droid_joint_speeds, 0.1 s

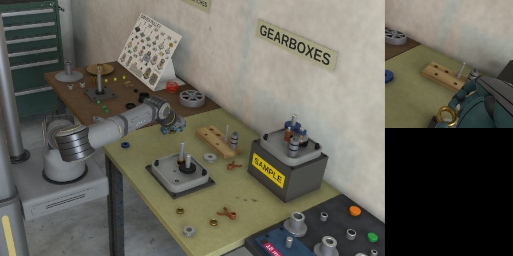R joints 105 69 102 127 -64 43 33, 436 -63 136, 1 41 -91, 100 -5 -1, 13, tips 15 21 91, 14 56 92, 5 37 58. Torso joints 538. Base. Camera -259 -1198 947, 49 71 -51, 84 -54 6

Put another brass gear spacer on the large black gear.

[0.12, 0.14, -0.02, -0.53, 0.18, 0.30, -0.44, 0.87, 0.000, 0.000, 0.000, 0.000, 0.000, 0.000, 0.000, 0.000, 0.000, -0.019, 0.000, 0.000, 0.00]
